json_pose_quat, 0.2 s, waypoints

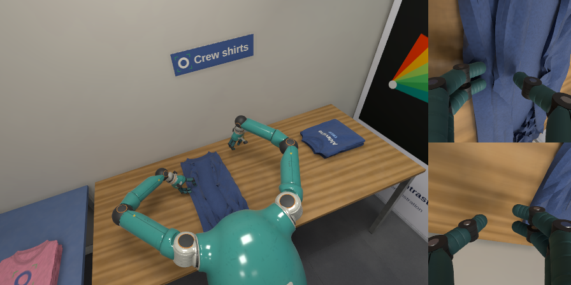R 677 -236 133, 25 8 -97, -30 95 1, 30, tips 0 -24 145, 12 24 147, -12 23 146. L 543 118 47, 0 -58 -82, -1 -82 58, 33, tips 0 26 146, 12 -25 146, -12 -24 147. Base. Camera -365 168 1185, 72 -18 -67, -34 -93 -11
{"right": {"position": [0.677, -0.236, 0.133], "rotation": [0.129, -0.150, 0.980, 0.023], "gripper": 0.030, "thumb": [0.000, -0.024, 0.145], "index": [0.012, 0.024, 0.147], "middle": [-0.012, 0.023, 0.146]}, "left": {"position": [0.543, 0.118, 0.047], "rotation": [0.302, 0.953, -0.006, 0.000], "gripper": 0.033, "thumb": [0.000, 0.026, 0.146], "index": [0.012, -0.025, 0.146], "middle": [-0.012, -0.024, 0.147]}, "base": [0.000, 0.000, 0.000]}

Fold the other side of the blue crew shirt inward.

{"right": {"thumb": [0.000, -0.025, 0.145]}, "left": {"position": [0.543, 0.117, 0.047], "gripper": 0.027, "thumb": [0.000, 0.021, 0.146], "index": [0.012, -0.020, 0.147], "middle": [-0.012, -0.019, 0.147]}}
